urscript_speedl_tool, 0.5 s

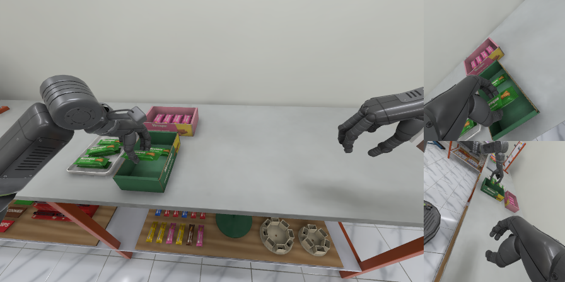R 318 245 248, -3 100 2, -93 -4 37, 31, tips 15 24 125, 24 70 125, 6 70 125, -10 40 66, -21 39 59. L -214 336 326, -2 99 -12, -14 -12 -98, 29, tips 15 -24 124, 24 -68 125, 6 -68 125, -10 -41 58, -22 -41 53. Base. Head 4 28. Camera 1220, -1 66 75, 100 2 0

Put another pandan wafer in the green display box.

speedl(in_tool([0.000, 0.000, 0.000, 0.00, 0.00, 0.00]), a=5) # right
rq_move(171) # right
set_thumb([0.000, 0.000, 0.000]) # right
set_index([0.000, 0.000, 0.000]) # right
set_middle([0.000, 0.000, 0.000]) # right
set_ring([0.000, 0.000, 0.000]) # right
set_little([0.000, 0.000, 0.000]) # right
speedl(in_tool([-0.001, -0.014, 0.143, 0.00, 0.00, 0.00]), a=5) # left
rq_move(217) # left
set_thumb([0.000, 0.000, 0.000]) # left
set_index([0.000, 0.000, 0.000]) # left
set_middle([0.000, 0.000, 0.000]) # left
set_ring([0.000, 0.000, 0.000]) # left
set_little([0.000, 0.000, 0.000]) # left
set_base([0.000, 0.000, 0.000])
set_head([0.00, 0.00])
